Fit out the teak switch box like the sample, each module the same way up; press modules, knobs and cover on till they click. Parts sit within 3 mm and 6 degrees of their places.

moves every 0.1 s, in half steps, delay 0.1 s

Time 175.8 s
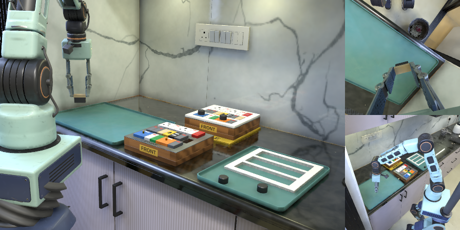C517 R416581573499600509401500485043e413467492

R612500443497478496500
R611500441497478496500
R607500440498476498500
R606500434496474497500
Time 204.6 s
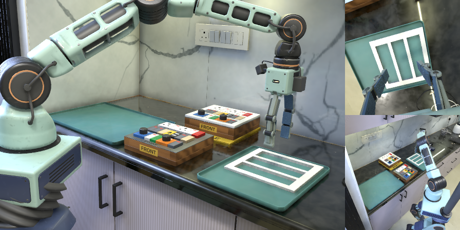C517 R569587480500600500566500576082e482502487

R502554498
R502550500
R500542500
R500534500
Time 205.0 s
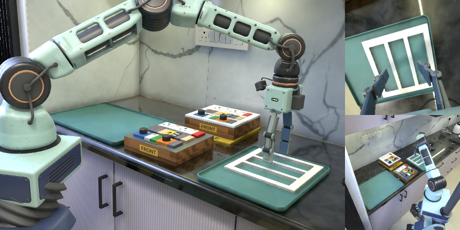C517 R569599480499600500566501576082e485507488

R500526500
R500516500
hold
hold
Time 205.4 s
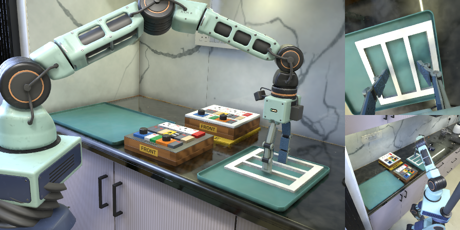C517 R569605480499600500565501576082e486509488

hold
hold
R500500500500500500478
hold
hold
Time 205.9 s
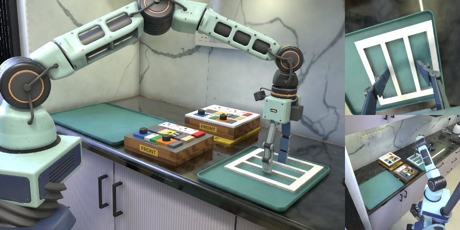C517 R569605480499600500565501576074e486509488

hold
hold
hold
R500494500
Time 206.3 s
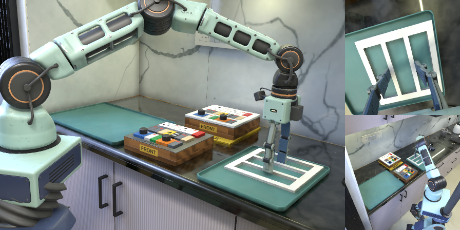C517 R569605480499600500566501576069e486509488

R500468500
R496434503
R475412511
R452410522500498500500
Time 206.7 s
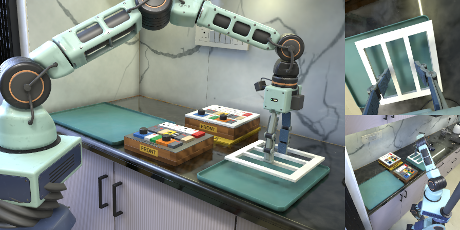C517 R568595480500600500566500575068e484505488

R424430538
R401454547500498500500
R388476555500496502500e403430533
R384486555498496502500
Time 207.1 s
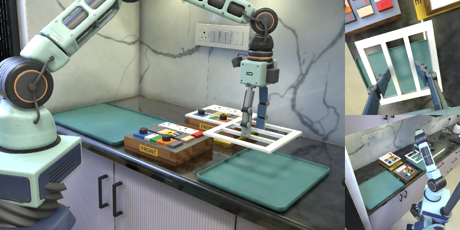C517 R551582489501600501564499577068e468489492

R384496557
R386500555500498502500
R386500555500496502500
R388500553
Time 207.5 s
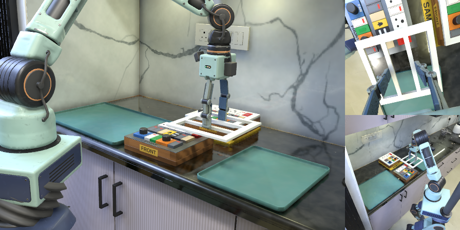C517 R526581501501600500563499578068e447476495

R394500552500498502500
R405500547500498502500
R420500539
R433500531
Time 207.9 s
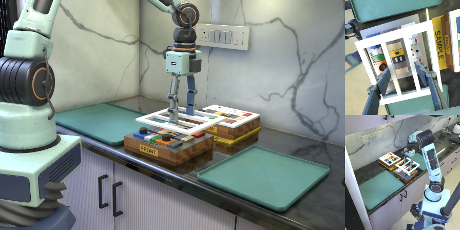C517 R503581512501600500561500579068e430468491

R462500517500498502500
hold
hold
hold
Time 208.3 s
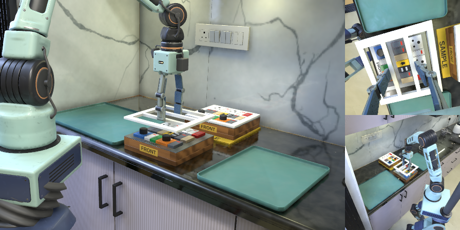C517 R496581515500600500561500580068e425466488

R502510502
R502522502498502502500
R502528500
R502526500
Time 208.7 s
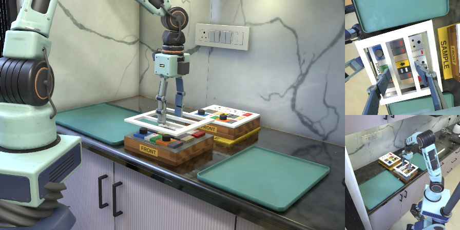C517 R497584515499600499561501579068e427467491

R500526498
R500524500
R500520500
R500518500
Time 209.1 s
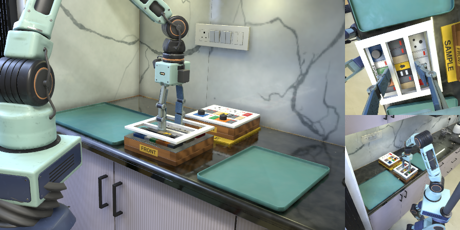C517 R497590515499600499561501579068e429469494

R500514500
R500512500
R500508500
R500506500
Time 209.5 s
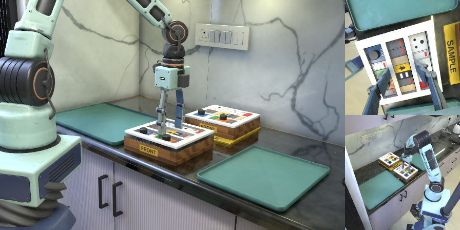C517 R497593515499600499561501579068e430470496

R500504500
hold
hold
R500504500498500502510
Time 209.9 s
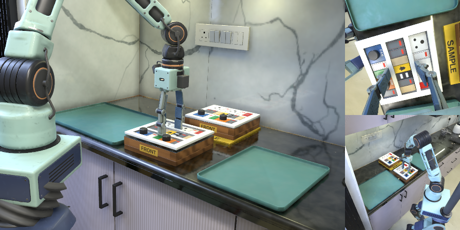C517 R497593515499600500561501579068e430470495

R500504500498500502508
hold
hold
R500498500
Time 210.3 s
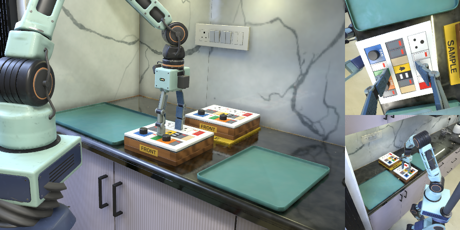C517 R497593515499600499561501579076e430470496

R500492500
R500490500
hold
hold
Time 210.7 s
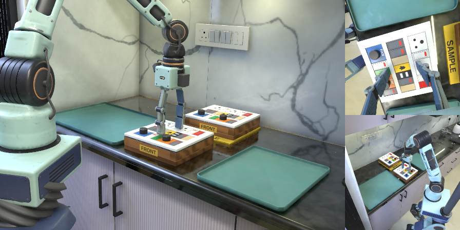C517 R497592515499600499561502579077e430470495

hold
R500500500500500500470
hold
hold
hold
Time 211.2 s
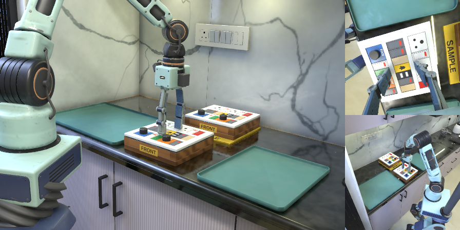C517 R497592515499600499561502579062e430470495

hold
hold
hold
R500502500500500498500
R498506500
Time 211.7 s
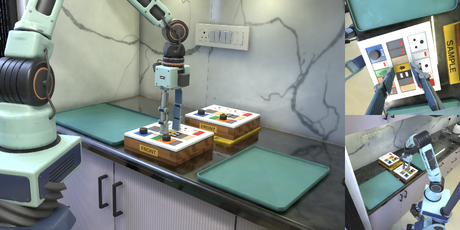C517 R497592515499600499561502579047e430470495

R498508500
R500508500
hold
hold
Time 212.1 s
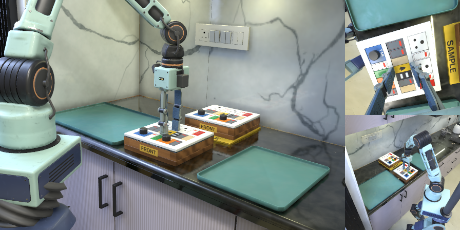C517 R497593515500600499561501579047e430470495

R500516500
R500524498
R500532498
R500538498
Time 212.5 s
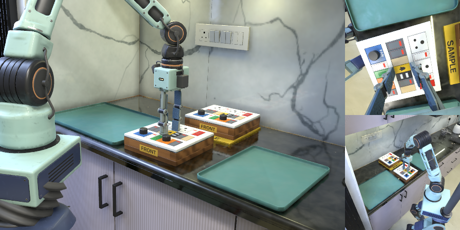C517 R497593515500600500561500579047e430470496

R500542498
R500544498
R500536498
R500524498
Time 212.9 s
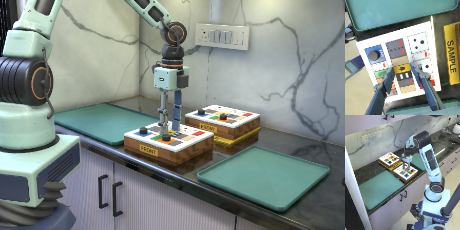C517 R497593515500600499561501579047e430471496

R500514498
R500506498
R500504498
hold
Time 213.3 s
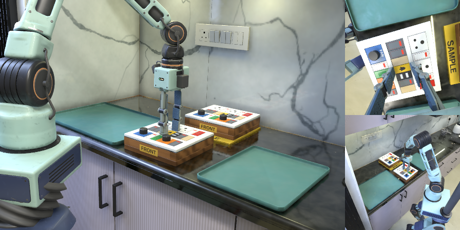C517 R497593515500600499561501579047e430470495

hold
hold
R502480500500500500513e490496497
R502452498
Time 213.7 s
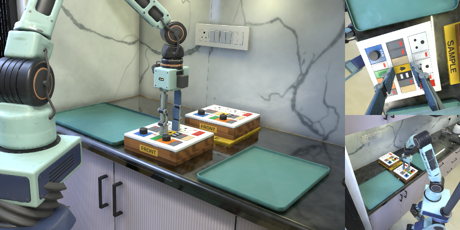C517 R497593515500600499561501579047e430470495

R498430498
R493424495
R485426490
R476432483
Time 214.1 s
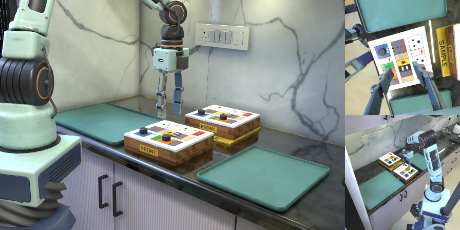C517 R496578514500600500561500579060e425466488

R467452476
R464474472
R478490483498500502500
R493498495
